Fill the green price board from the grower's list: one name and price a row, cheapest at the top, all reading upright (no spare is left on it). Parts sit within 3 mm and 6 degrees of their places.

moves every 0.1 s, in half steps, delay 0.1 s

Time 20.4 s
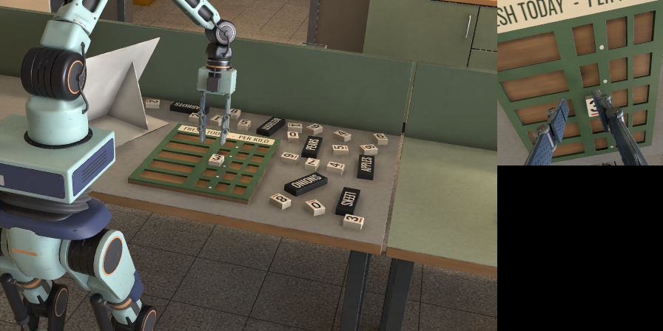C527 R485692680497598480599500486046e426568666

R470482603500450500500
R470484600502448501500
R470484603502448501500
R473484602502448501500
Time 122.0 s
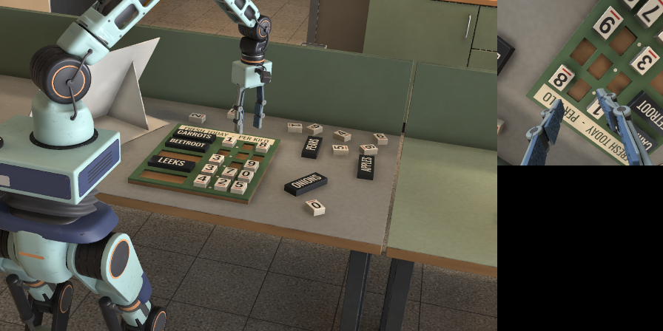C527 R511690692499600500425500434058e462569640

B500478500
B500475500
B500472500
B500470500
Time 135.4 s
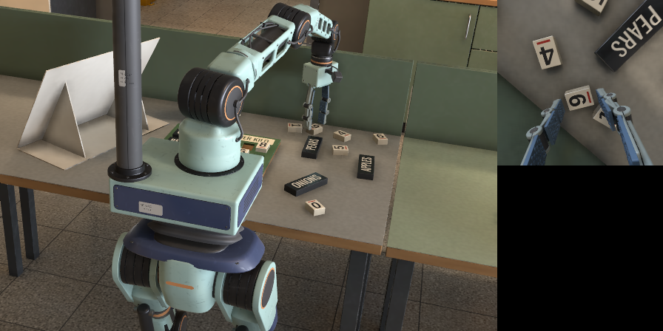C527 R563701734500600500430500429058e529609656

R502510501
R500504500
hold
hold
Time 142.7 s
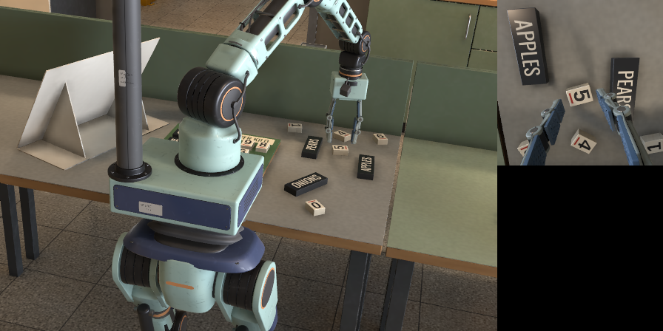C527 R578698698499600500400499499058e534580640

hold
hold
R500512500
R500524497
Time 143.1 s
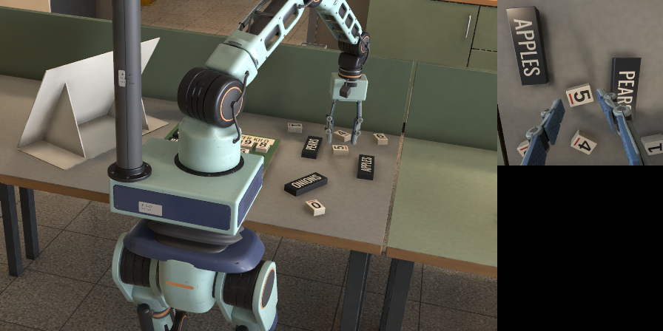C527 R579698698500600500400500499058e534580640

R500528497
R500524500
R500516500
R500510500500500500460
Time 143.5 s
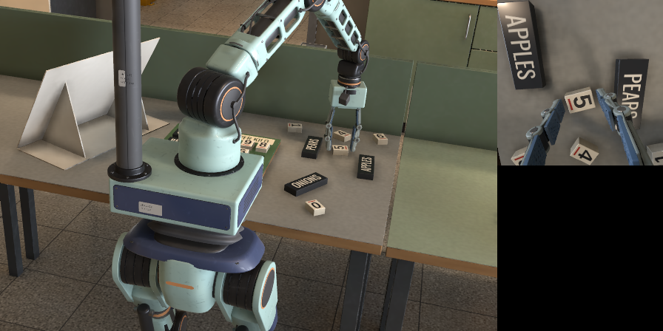C527 R578704698500600500400500499058e535583641

R500504500500500500460
R500500500500500500460
R500500500500500500460
R500500500500500500490
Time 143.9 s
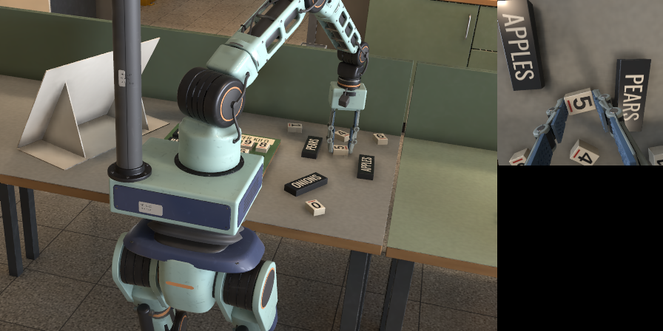C527 R578705698500600500400500499043e536584641

R500500500500500500490
R500496500500500500490
R500484500
R496468499
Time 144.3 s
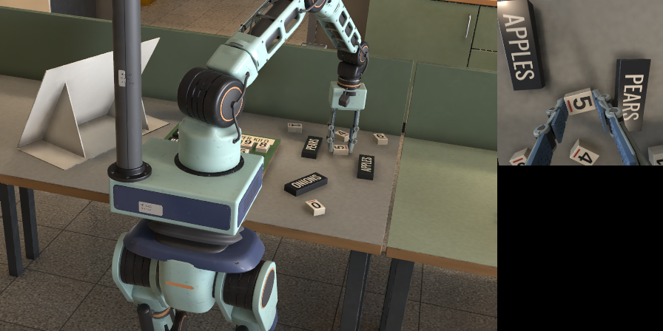C527 R578705698500600500400500499043e536584641

R481456496500506500500
R464452491498514499500
R449456484497534498500
R442464481496552499500
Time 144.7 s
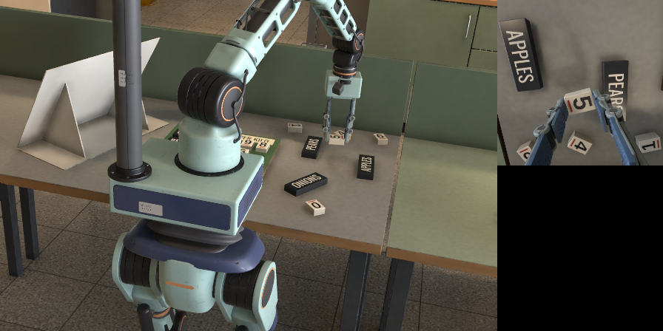C527 R573695696501600500400501507043e531576639

R437472480494560501500
R436478479494562501500
R437482477494562501500
R437486477494562501500
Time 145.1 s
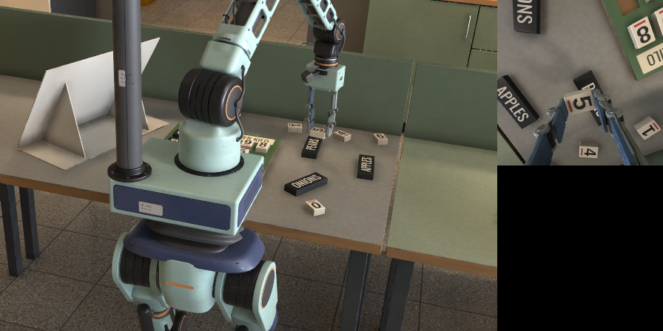C527 R559689692501600497414502551043e519567638

R437490475493562502500
R437492475495562504500
R438494473495560504500
R436498472495560504500
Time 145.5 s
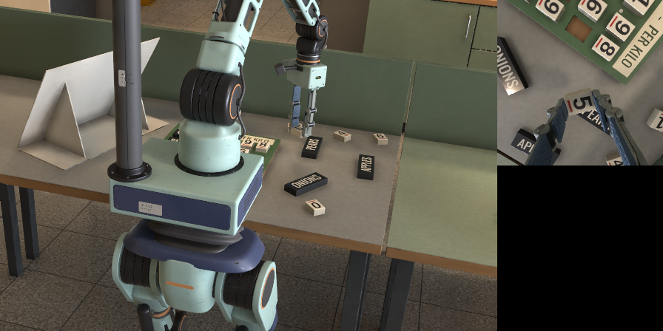C527 R545687686497600494447504585043e509561636

R437502475495562504500
R437504475495562504500
R438508473496562505500
R439514474498560503500
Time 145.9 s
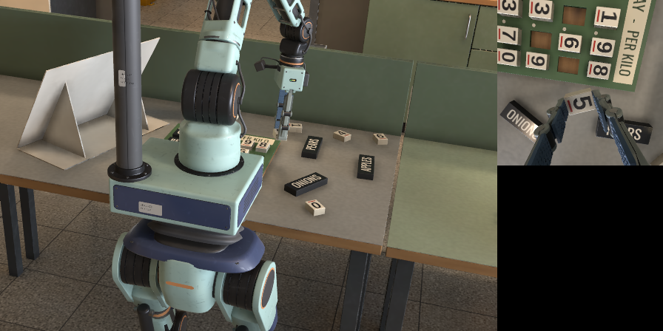C527 R531687680492599493491506599043e501557634

R441522475498548503500
R446530479498534503500
R467532487500518503500
R488530496
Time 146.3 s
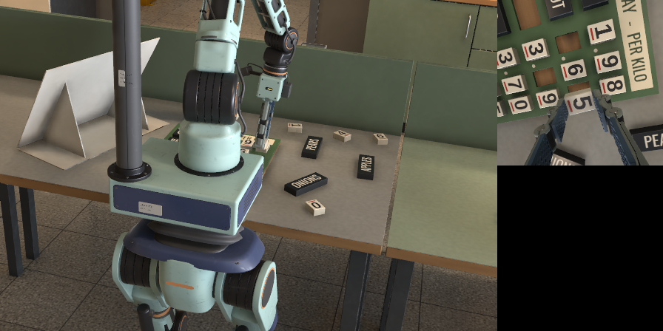C527 R519693675488599495523508597043e495556633

R498518499
hold
R500500500500500500500
hold
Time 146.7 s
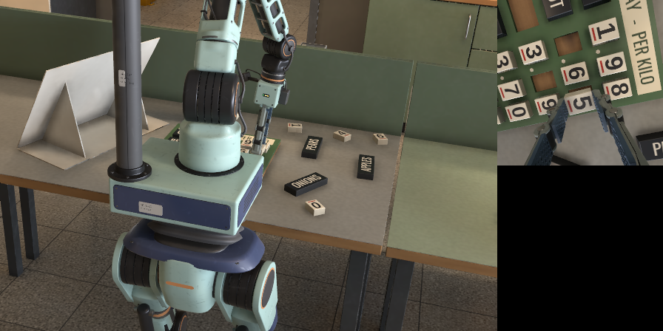C527 R518696675487599495524508597043e496557635

R500502500
R497512500498500499500
R496522499
R497522500498500499500
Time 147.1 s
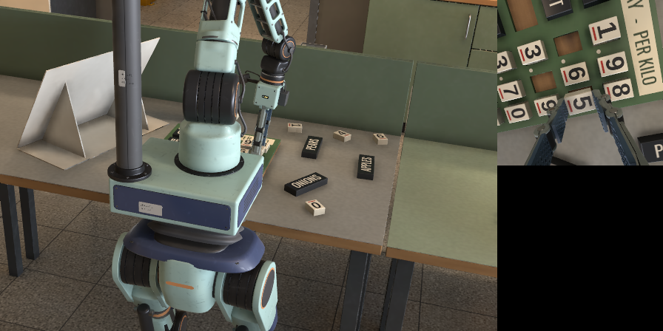C527 R518698675488599494524508597043e496558636

R500514500
R503506502501500498500
R503504502502500494500
R500504500505500486500
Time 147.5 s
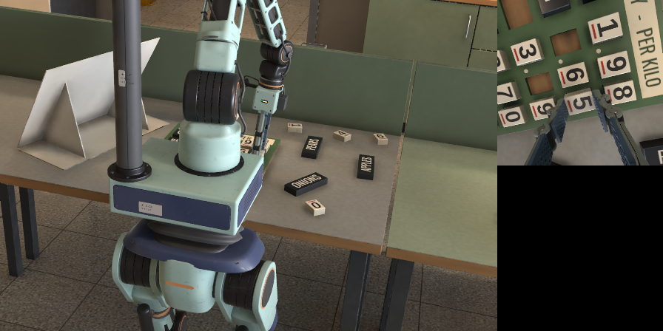C527 R518701675489599494524508597043e496560638

R494506498507500480500
R494506498505500484500
R497506498502500491500
R498504499501500498500
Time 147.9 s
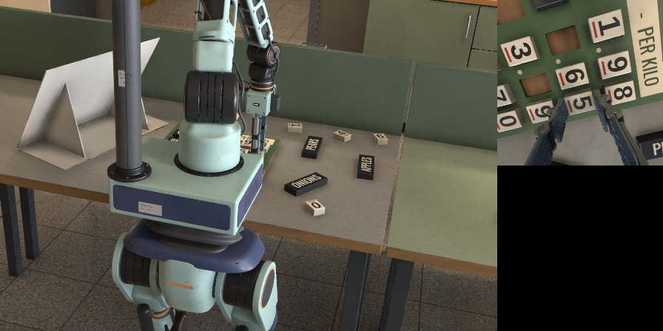C527 R517702675501600499525501597043e489558637

hold
hold
R500500500500500500510
R500500500500500500506
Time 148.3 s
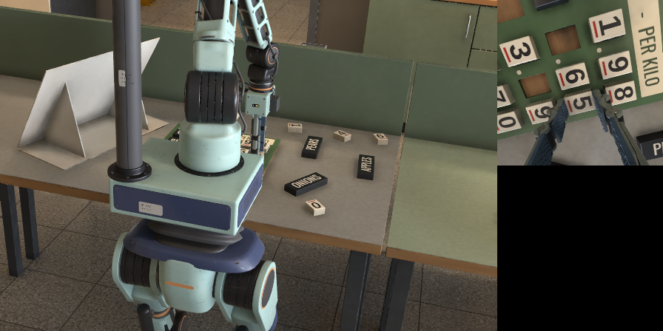C527 R517702675501600499525501597043e489558637

hold
hold
R500498500
R500484500
R503470502500500500509
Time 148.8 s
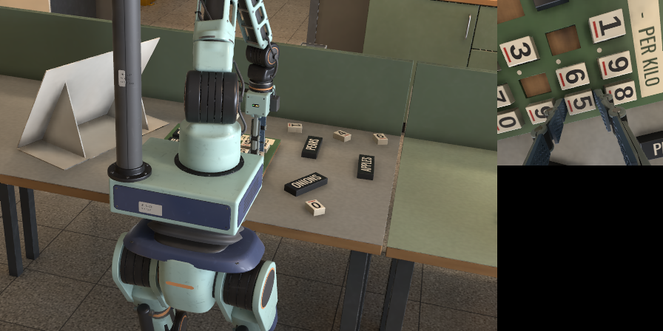C527 R517702675501600499525501597049e489558637

R516464512500498500500
R535464524500494500500
R558474539500482500500
R575482554500468500500
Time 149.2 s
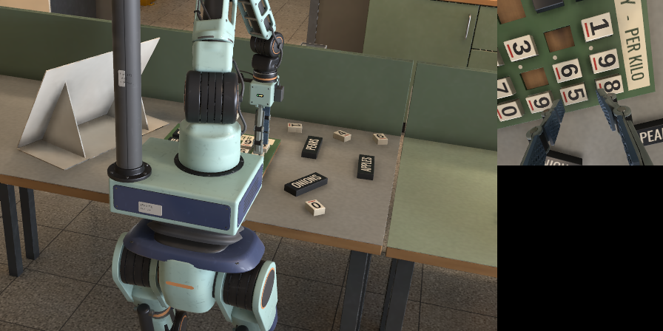C527 R521695677501600499523500597058e489556634

R580490560500460500500
R582494564500456500500
R580500566500456500500
R580502570500456500500
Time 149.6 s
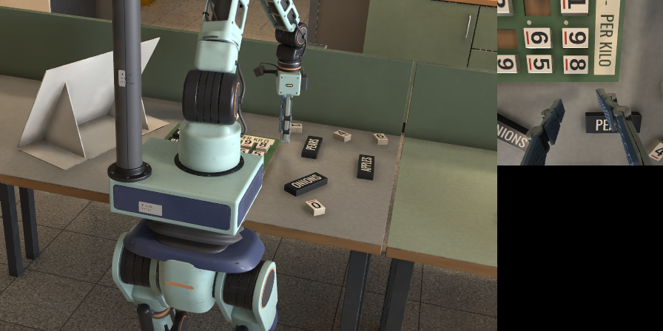C527 R538692690501600499494501600058e500562640

R580502570503456500500
R579502568503458500500
R583502566503456500500
R585502564503456500500
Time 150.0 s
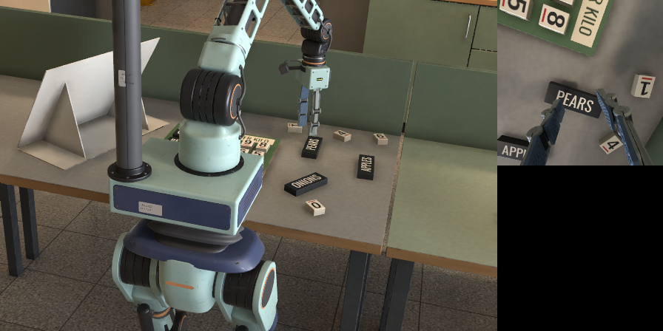C527 R556692705500600499462501592058e512574647

R585502560503460500500
R585504557503462500500
R574510548503472500500
R561516539503484500500
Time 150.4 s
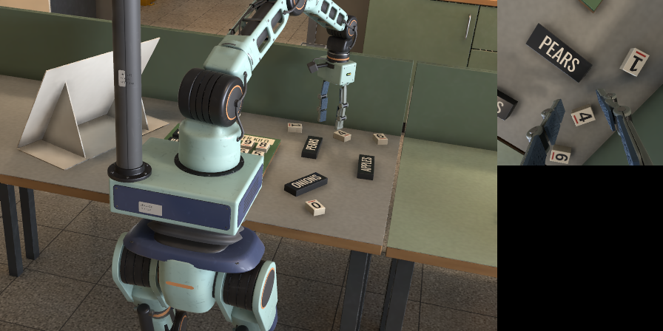C527 R574693719500600499435500576058e527593652

R537522523
R517526510
R504516505
hold
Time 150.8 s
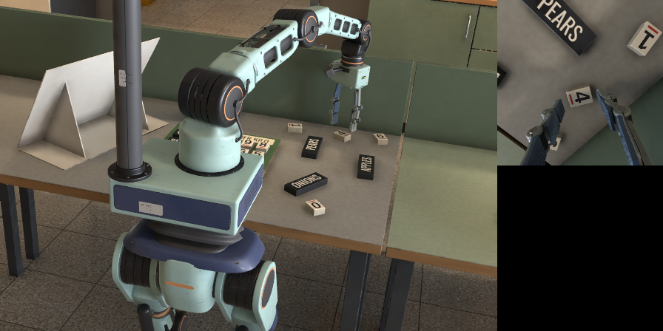C527 R583697724499600499429500571058e534610654

R500498503
hold
hold
R501512498
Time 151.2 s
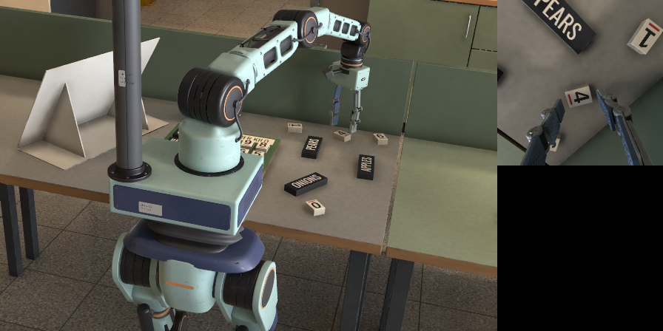C527 R583698724500600500430500571058e534610654

R502522497
R502528497
R500524500
R500518500
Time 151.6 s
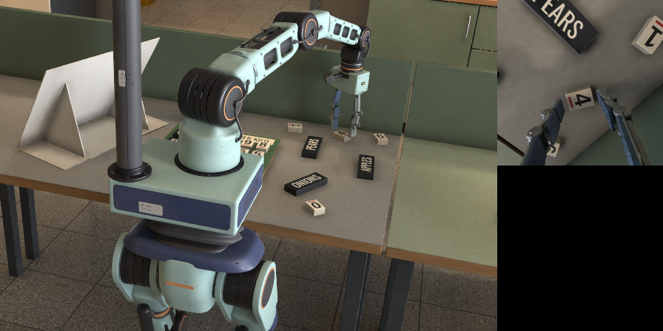C527 R584702724500600500430500571058e534611654

R500510500
R500504500
hold
R500500500498500499460
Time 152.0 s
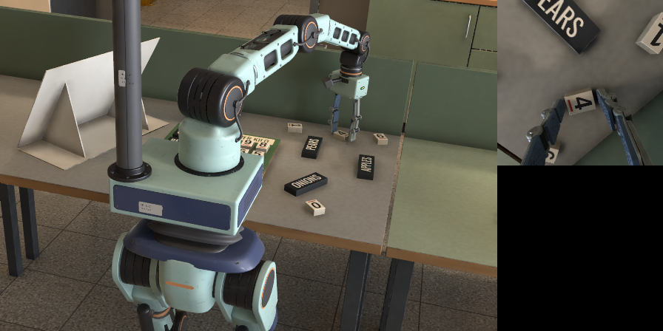C527 R584705724500600500430500571058e534613654

R500500500498500499460
R500500500500500500460
R500500500500500500460
R500500500500500500490
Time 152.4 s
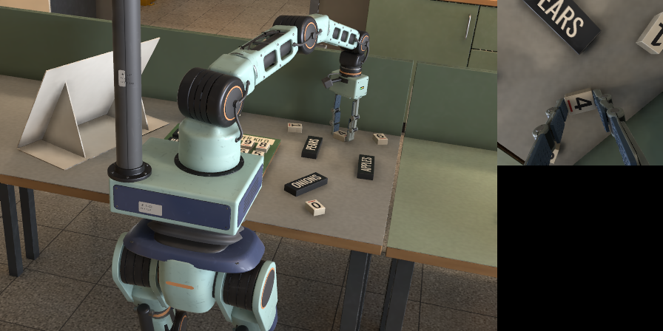C527 R584705724500600500430500571043e534613654

R500500500500500500490
R500496500500500500490
R500482500
R495468496
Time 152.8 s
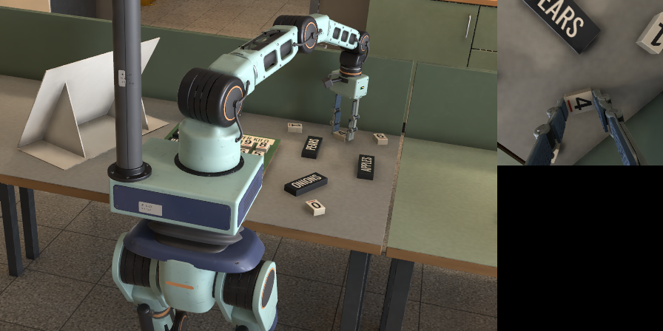C527 R584705724500600500430500571043e534613654

R481460486500502500500
R461462468500506500500
R439466451497516500500
R424472438496526502500
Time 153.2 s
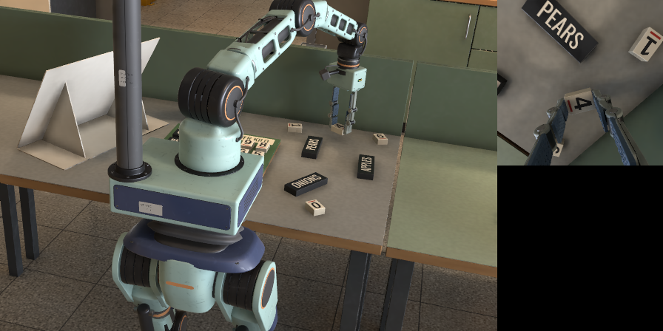C527 R579697720500600500431500573043e530599653

R416480432493532502500
R413486426492536504500
R414492428492538504500
R414494428494538505500
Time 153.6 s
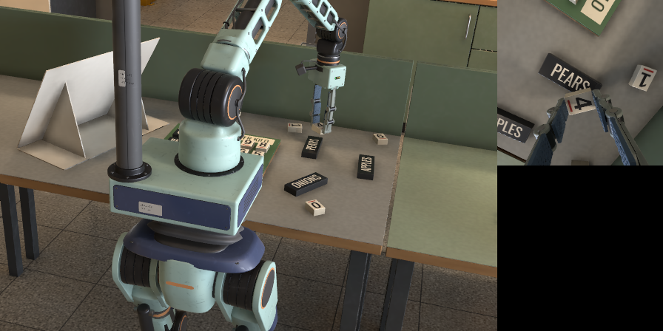C527 R562692706499600498450502586043e518577647

R413496429495538504500
R412496431495538504500
R412498431494538505500
R411498432494538505500
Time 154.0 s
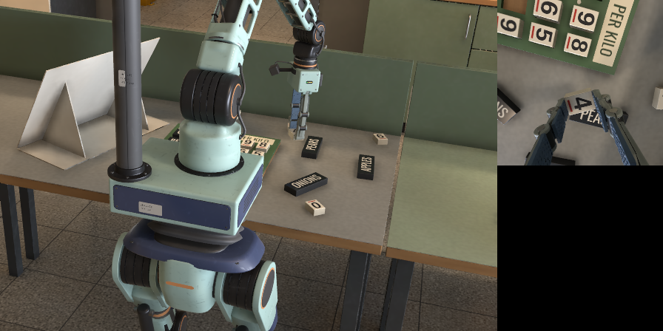C527 R543691690496600496477503597043e506564640

R410498434495538506500
R408496436495536506500
R410498437495536506500
R412502441496534505500
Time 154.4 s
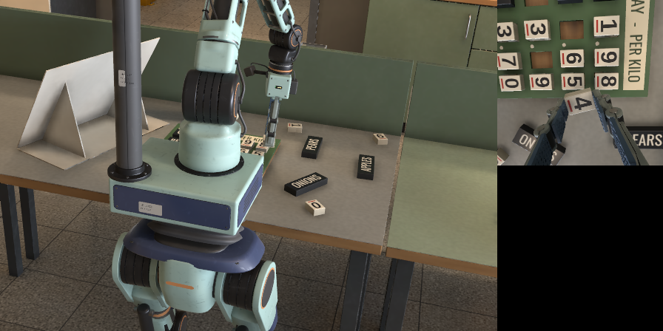C527 R525691677492600495502505600043e497555631

R424510448498524503500
R439516459498514503500
R461522475
R483526490
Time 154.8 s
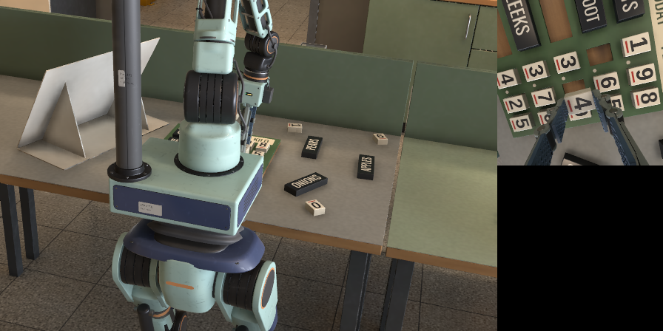C527 R506692664488599495524507597043e490550625

R495518496
hold
hold
hold
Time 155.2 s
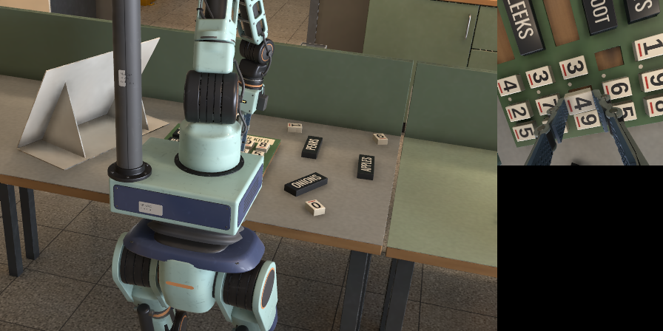C527 R504696662487599495525508597043e491551627

R499512502
R497522500
R497522500501500498500
R500514500
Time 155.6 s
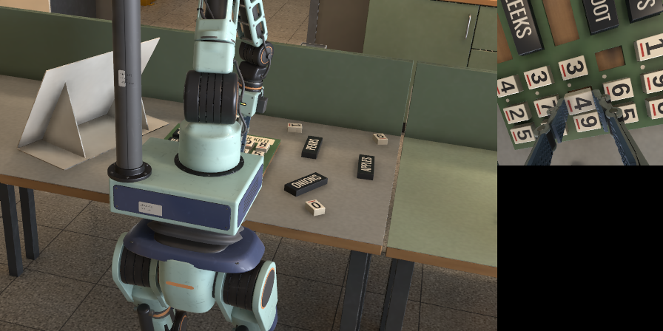C527 R503699662488599495524508597043e491552629

R502508501501500498500
R502504501501500496500
R500504500504500488500
R496506499507500480500
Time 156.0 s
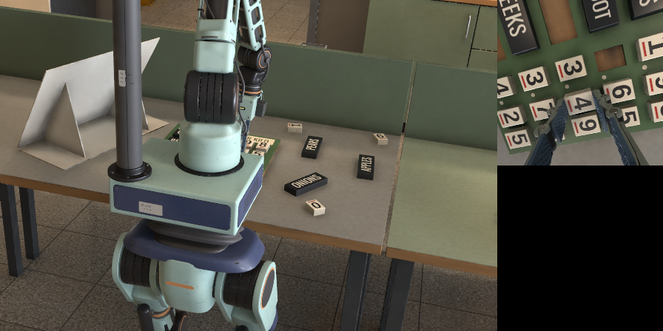C527 R503701662489599495525507597043e491553630

R494506498508500483500
R496506499504500491500
hold
hold
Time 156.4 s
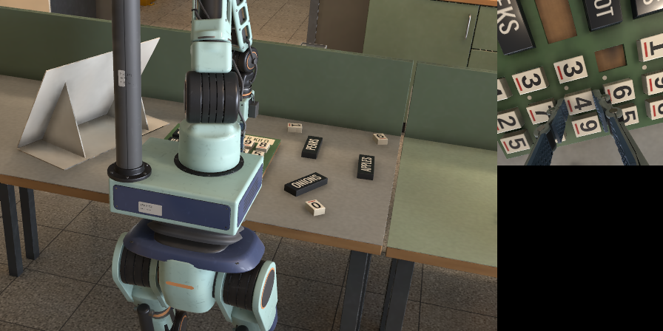C527 R503702662501600500525499597043e484553629

hold
R498500499500500500510
R498500499500500500506
hold
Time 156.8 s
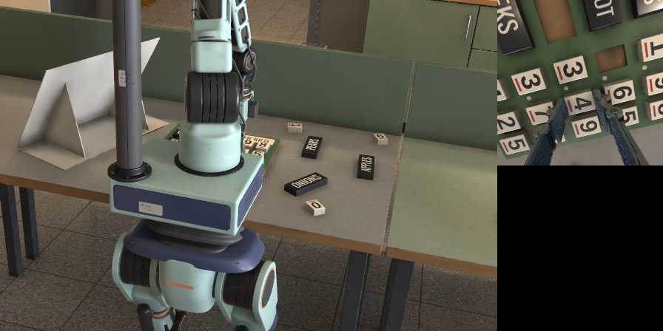C527 R502702662501600500525500597047e484553629

hold
R502492501
R502476501
R510466500500498500509
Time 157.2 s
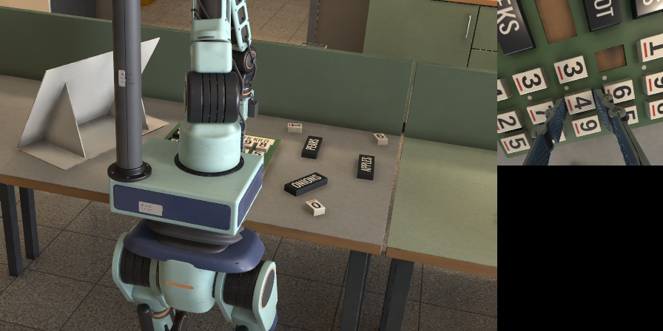C527 R503701662501600500525500597049e484552629

R527466501
R554472505500488500500
R580478508497470500500
R596484510498454499500
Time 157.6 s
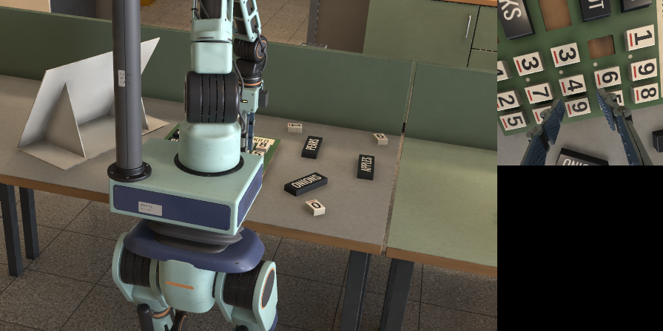C527 R511694663501600500517500598058e486549624

R601490509500446500500
R601492509500442500500
R603492510500440500500
R602494512501438498500
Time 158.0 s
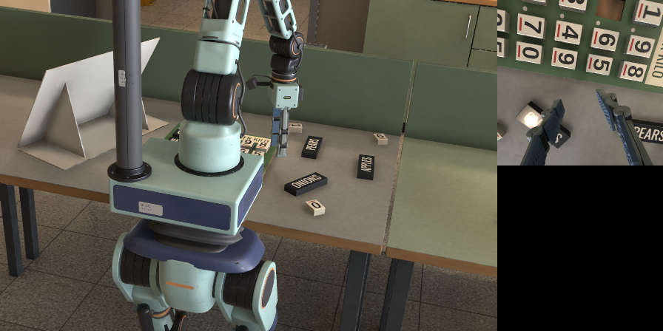C527 R533692665500600500476500597058e499550624

R603496513500438497500
R600496513498440499500
R602498514500440500500
R603500513501440498500e561530506
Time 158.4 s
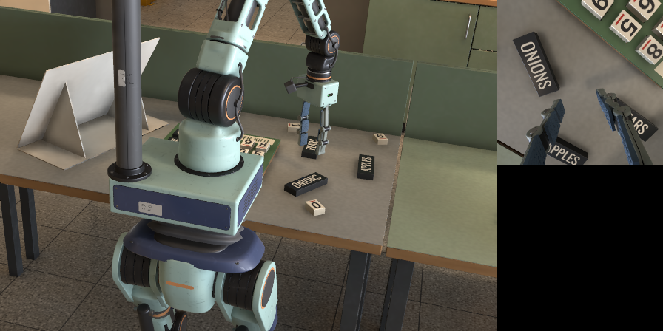C527 R556690668500600499434500575058e513555626

R603502513501440498500
R600506513501440498500
R600510513501440498500
R592514512501452498500
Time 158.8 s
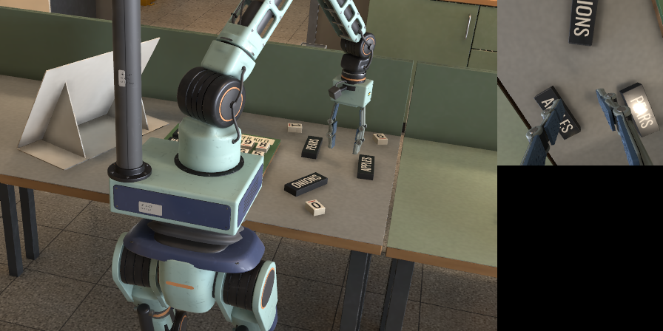C527 R579691671499600500408500538058e528562626

R576520510501470498500
R552526507501484498500
R528528503
R510522503
